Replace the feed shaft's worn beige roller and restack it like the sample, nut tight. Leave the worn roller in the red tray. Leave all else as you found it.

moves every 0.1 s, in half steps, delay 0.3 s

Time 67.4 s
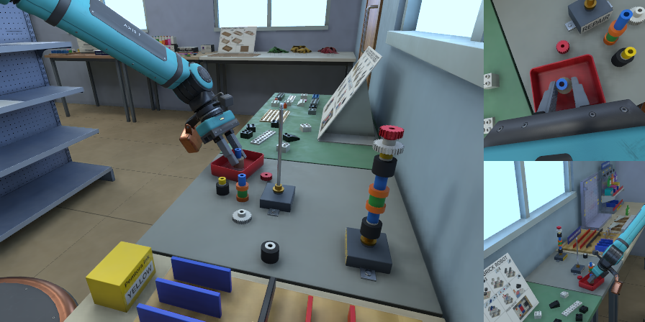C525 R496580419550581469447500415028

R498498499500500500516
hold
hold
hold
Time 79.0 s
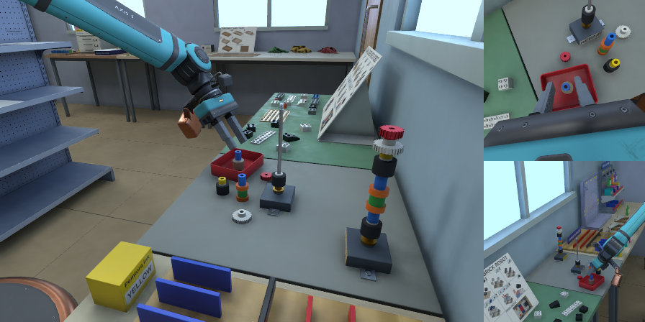C525 R496568419551580468447500415038

R498540499
R496524498
hold
R498500499
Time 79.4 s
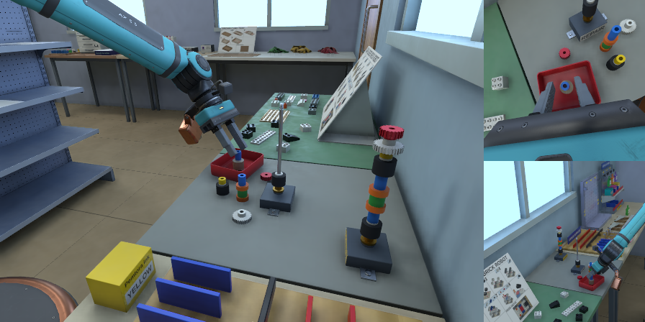C525 R496573419551580468447500415038

hold
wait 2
R498492499501484498473
R498486499501470498500
R498476499500472500500
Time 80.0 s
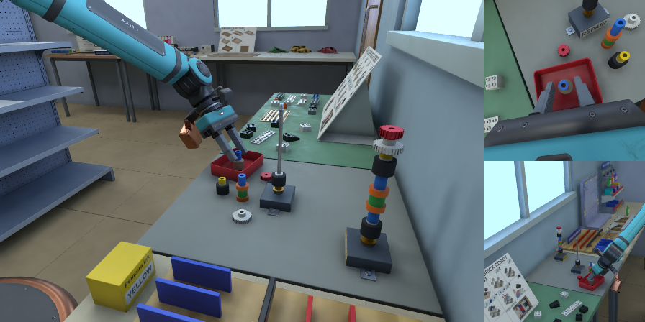C525 R496576419551580468447500415038

R496468500500484500500
R487458507
R473450513500498500495
R459452517500500500500
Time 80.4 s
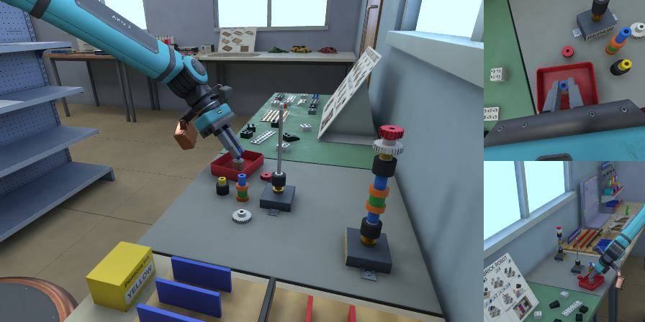C525 R496574419555580475458500409015

R455460516
R467476511
hold
hold
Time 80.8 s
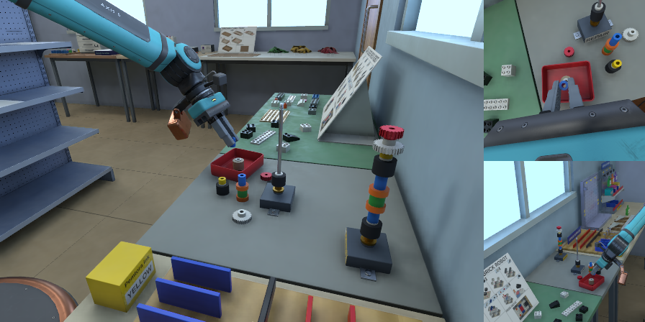C525 R491566421555580476459500409015

hold
R508484486
R518470471500502500500
R534446446500506500500
R545430429500508500500
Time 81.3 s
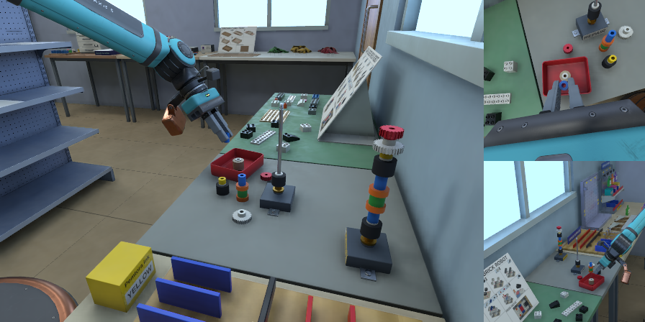C525 R488565422555580476459500409015

R553418419499508497500
R556416414499508497500
R557416415499508497500
R557414412500508500500
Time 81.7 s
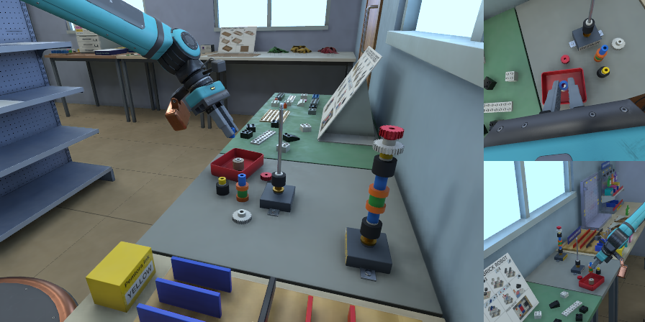C525 R493558415554580474457500410015

R557416415500508500500
R556416414500510500500
R557416415498510499500
R553422419498508499500
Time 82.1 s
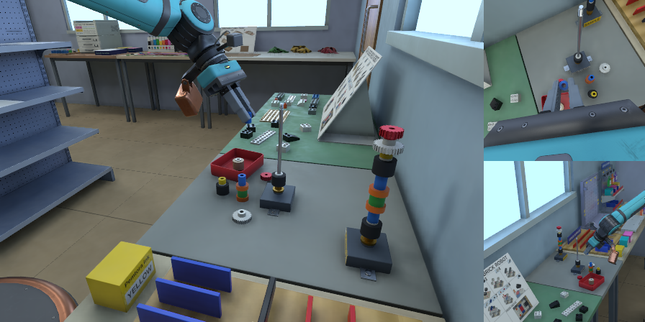C525 R503544401553580472453500412015

R542450434498506499500
R528480453
R514500474
hold
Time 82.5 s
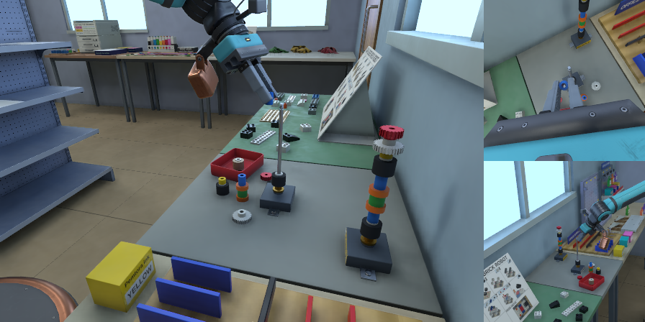C525 R513530387551580469449500414015

R499500497
hold
hold
R498502499
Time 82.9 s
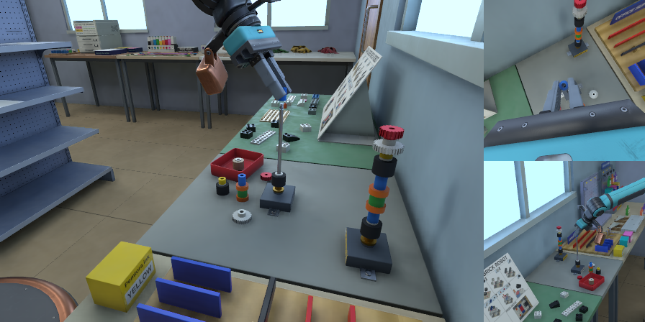C525 R517528380551580468447500415015

R498506499
R498510499
R496512498
R496518498
R496528498
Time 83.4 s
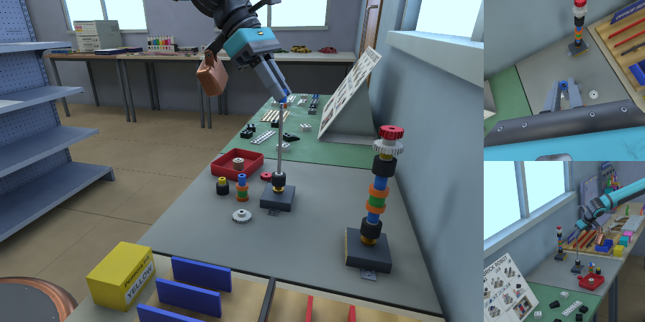C525 R518529381551580468447500415015

R498550499
R498572499
R498588499
R498592499
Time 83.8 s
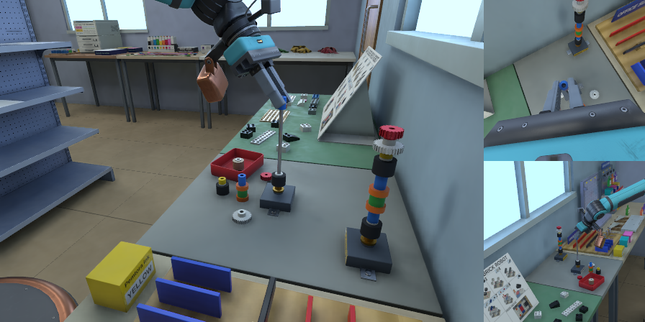C525 R517533381551580468447500415015

R496592498
R496592498
R496588498
R498578499
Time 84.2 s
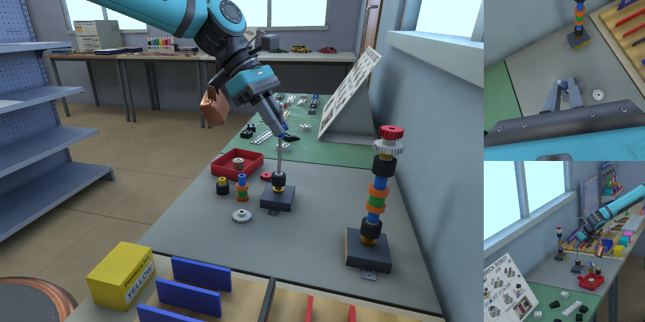C525 R518548381551580468447500415015

R498558499
R498538499
hold
hold
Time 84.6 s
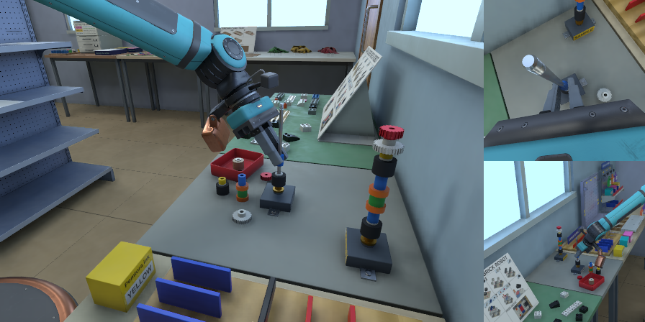C525 R518563381551580468447500415015

hold
R498498499500500500526
hold
hold
hold
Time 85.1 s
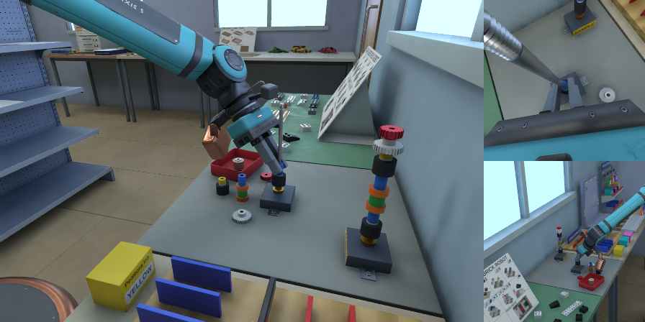C525 R518567381551580468447500415015

R488494505
R472494514
R445492522504500502500
R417494523505500507500
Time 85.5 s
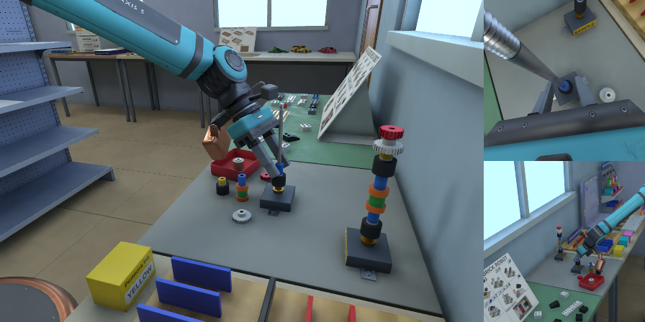C525 R518567381551580468447500415041

R406494513508500511500
R413496501508500514500
R436500492508500514500
R465500493
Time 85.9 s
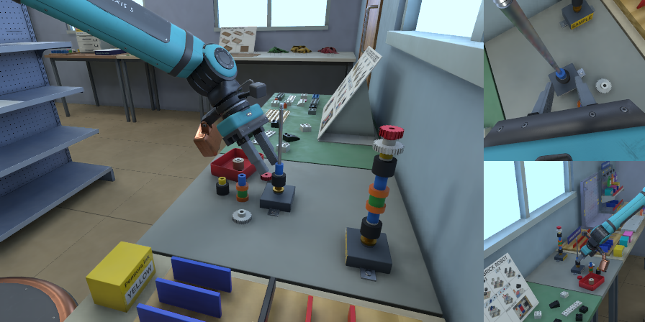C525 R510566384550581469447500415041

hold
hold
hold
hold
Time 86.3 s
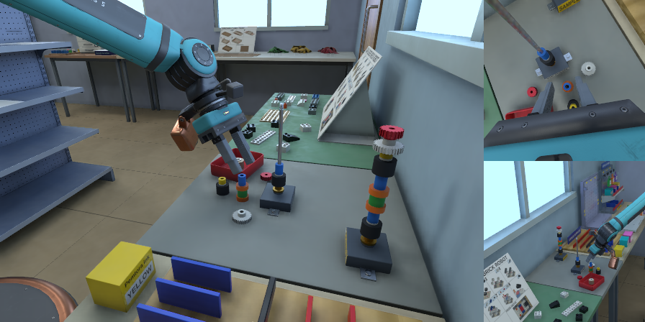C525 R498566384544585473447500415041

R496518498
R496542498
R498570499
R498582499
R498574499
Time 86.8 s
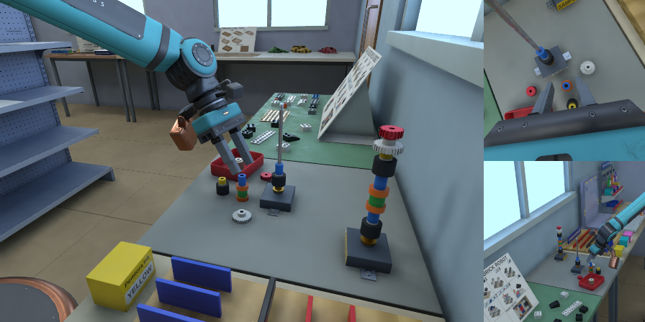C525 R498567383544586473447500415041

R497552501
R497526501
hold
R498500499
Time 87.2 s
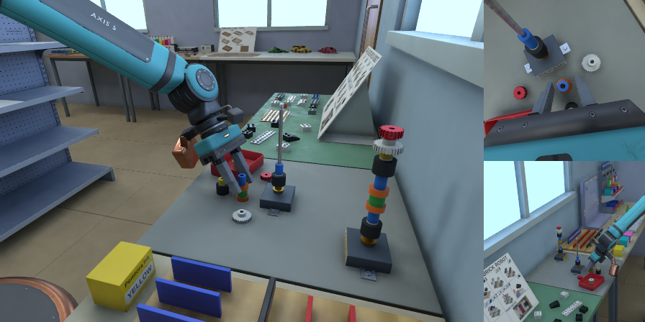C525 R498580383544586473447500415041

hold
hold
hold
R498496499500500500481
hold
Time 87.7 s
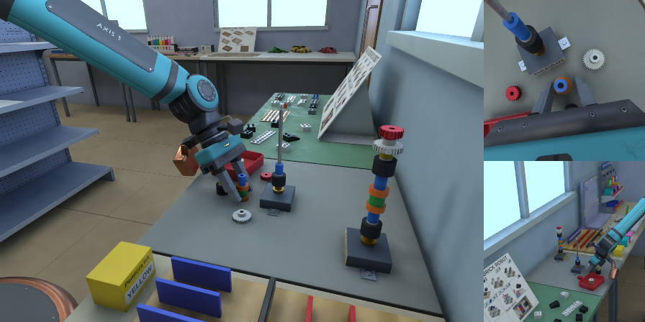C525 R498584384544586473447500415041

hold
hold
R498494499
R498474499501500498495
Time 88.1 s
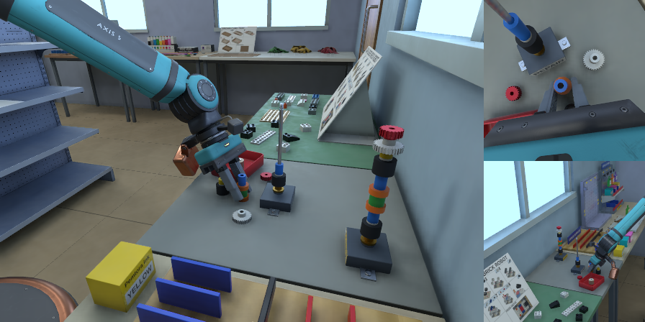C525 R498584384543586473447500415026

R501450498
R506414497
R516390495
R526372494
R531366494
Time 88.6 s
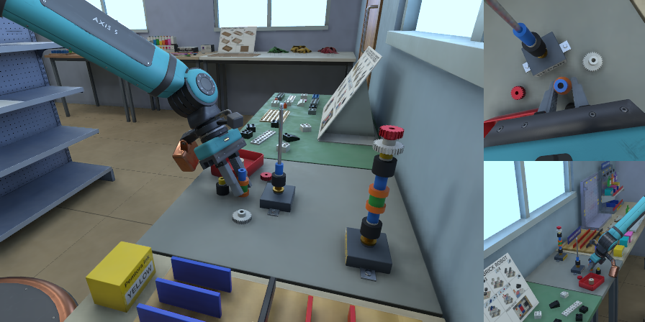C525 R498579384544586473447500415026

R535364494
R535364494
R536364492
R539366491
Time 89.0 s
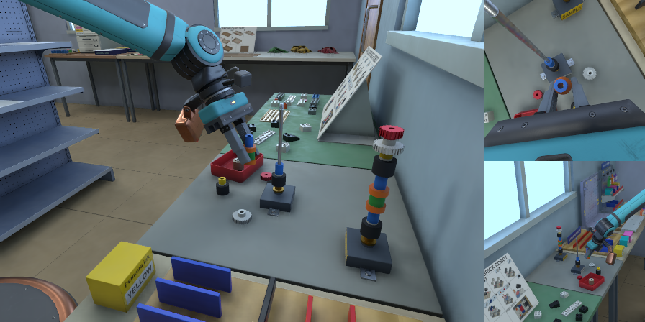C525 R503558383544586473447500415026

R546376491
R550398491
R545446493498502499500
R532492492
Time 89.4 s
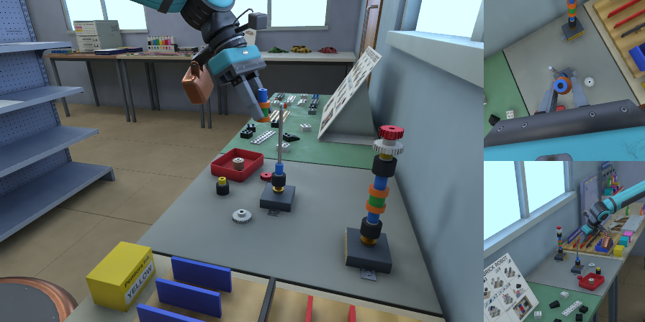C525 R509535382544586473447500415026

R515516497
hold
hold
hold
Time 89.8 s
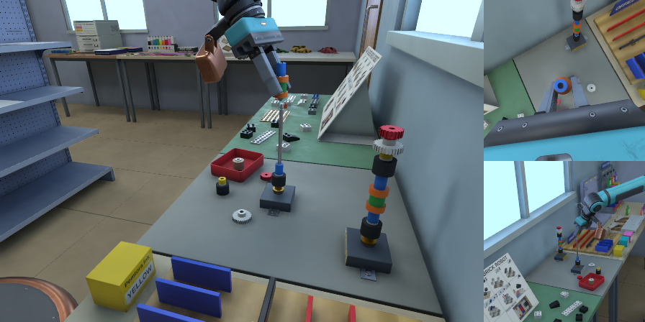C525 R517527381543586472447500415026

R498502499
R498508499
R498512499
R496512498
R496520498
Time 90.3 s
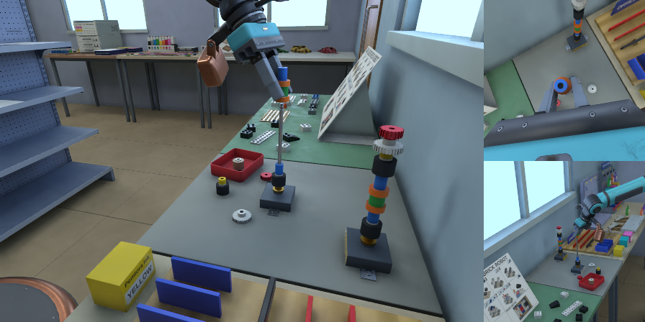C525 R517528381544586472447500415026

R496534498
R498558499
R498580499
R498594499
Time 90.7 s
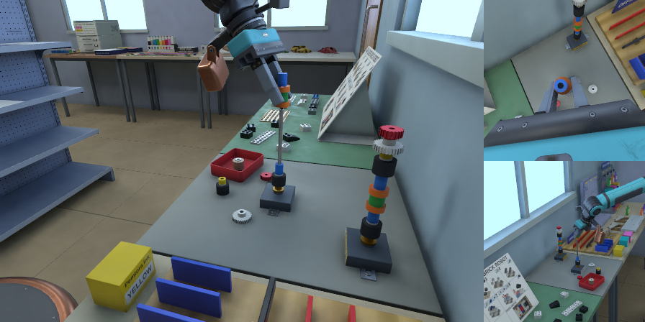C525 R517531381544586472447500415026

R498596499
R498592499
R498584499
R496564498
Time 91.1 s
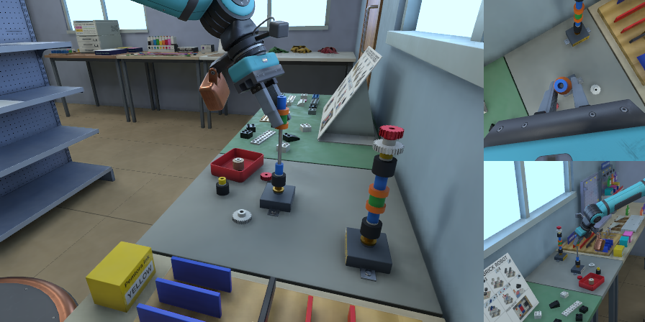C525 R517544381544586472447500415026

R498540499
R498518499
R498504499
hold
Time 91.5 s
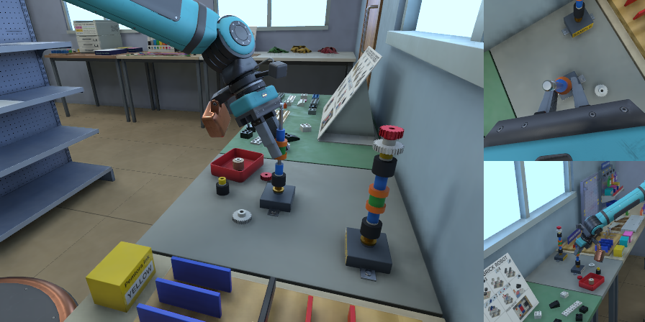C525 R517559381544585472447500415026

hold
R498500499500500500517
hold
hold
hold
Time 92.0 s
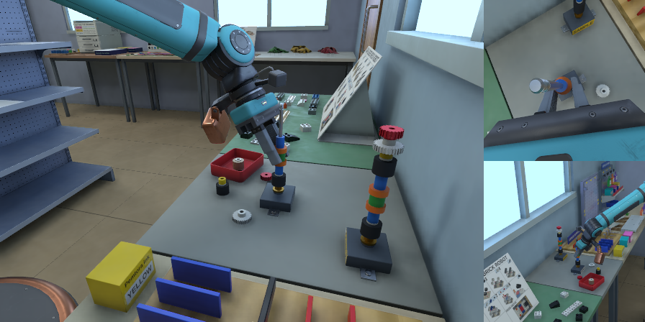C525 R517561381544585472447500415026

R486494504
R468494517
R441498529
R415508536
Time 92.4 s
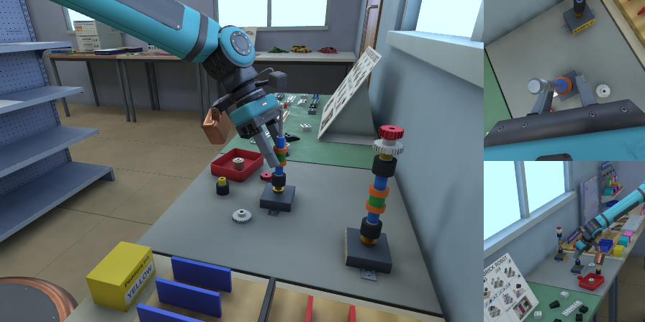C525 R517561381544585472447500415043

R393524533
R383542527
R388550521
R406544515
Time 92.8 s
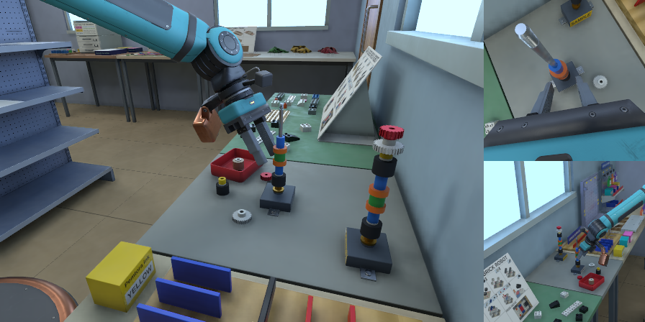C525 R510562385544585472447500415043

R434530508
R464514503
hold
hold
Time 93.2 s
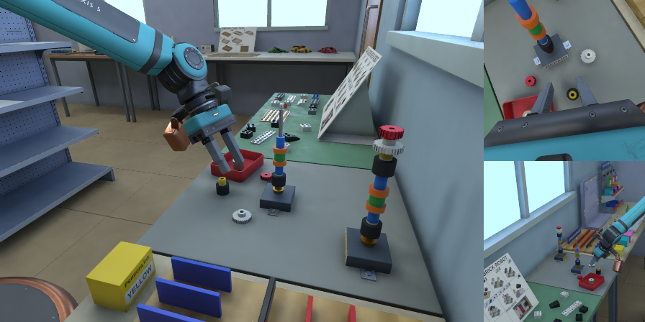C525 R491569389544585472447500415043

hold
hold
hold
R498512499
R498528499
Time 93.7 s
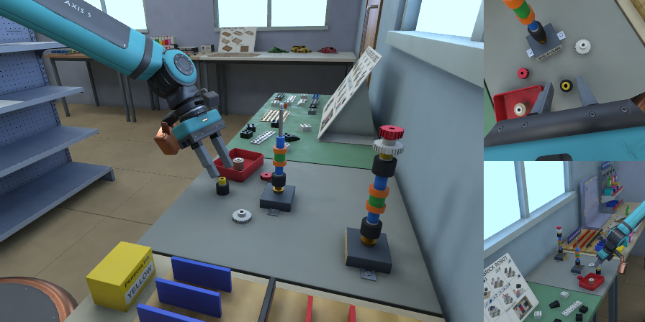C525 R487571390544585472447500415043

R498548499
R497554501
R496548498
R496534498
R498518499
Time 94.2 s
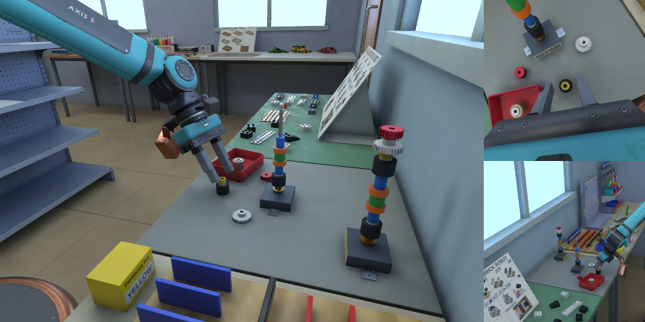C525 R487576390544586472447500415043

hold
hold
hold
hold
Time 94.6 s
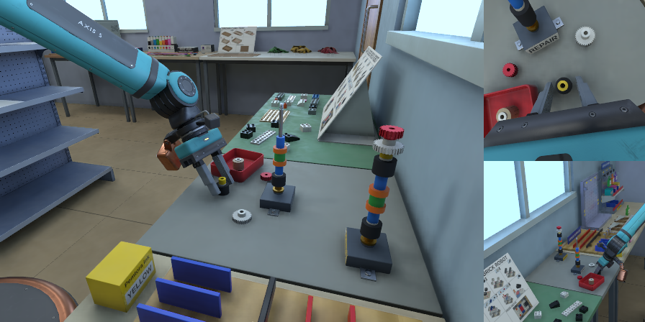C525 R487582390544585472447500415043

R498496499502500501481
hold
hold
hold
R498486499
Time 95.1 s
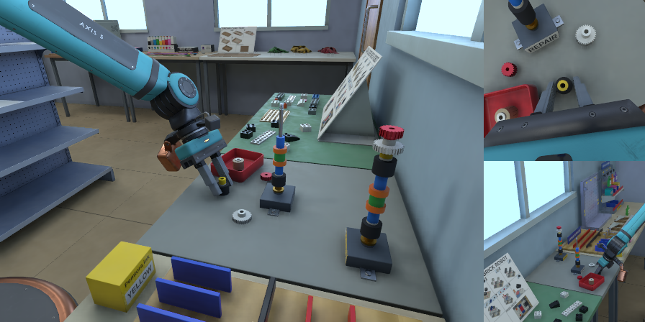C525 R487583390544586473447500415028

R498468499500500500496
R504440497
R513414493
R528392490
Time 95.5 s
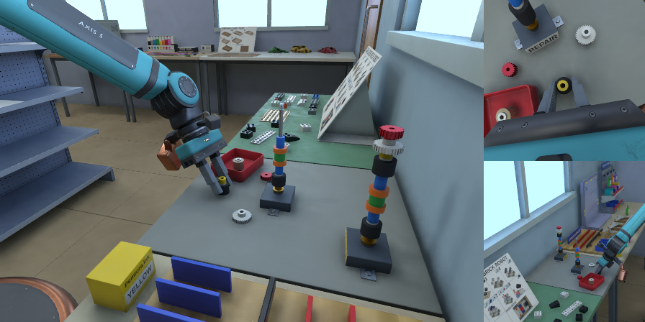C525 R487582390543586473447500415028

R539384487
R547382485498500499500
R550382484
R551382482
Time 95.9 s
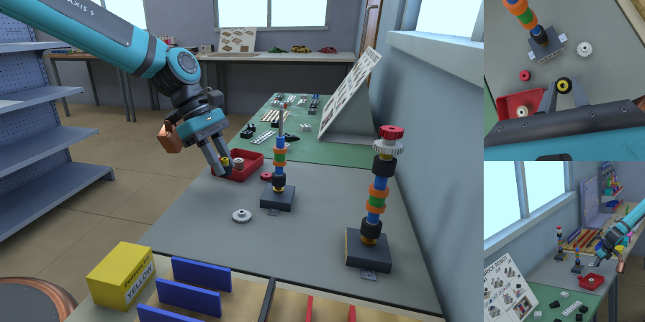C525 R490568389543586473447500415028

R551382482
R551382482
R550382484
R556392480
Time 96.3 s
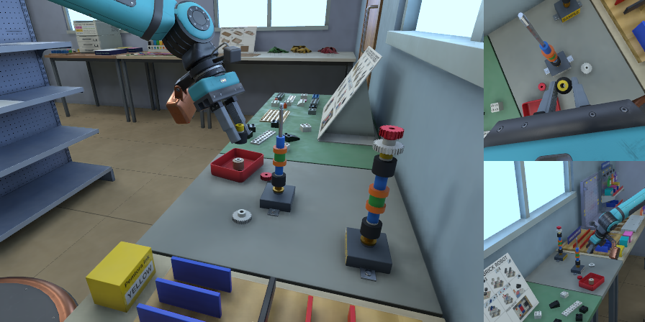C525 R497551387543586473447500415028

R569410478
R570448476
R555490482
R532514488
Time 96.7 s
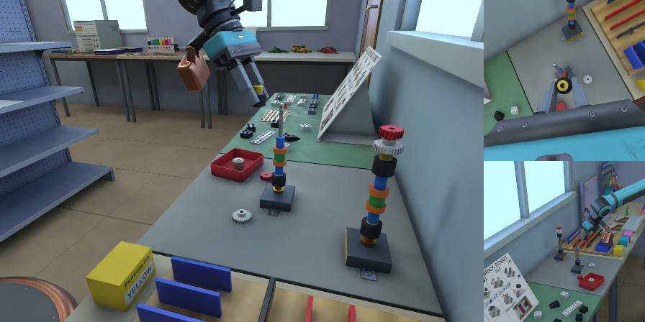C525 R508529384543586473447500415028

R512516495
hold
hold
hold
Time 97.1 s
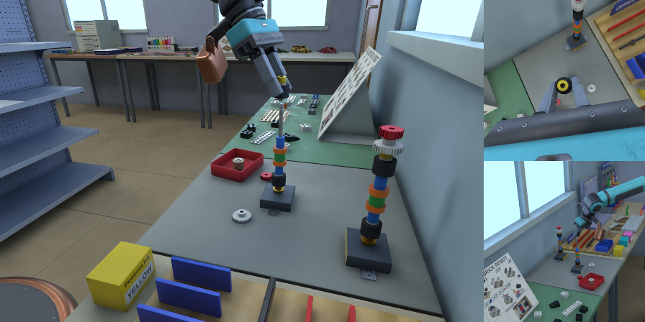C525 R517527381543586472447500415028

R498502499
R498506499
R498510499
R496510498
R496512498
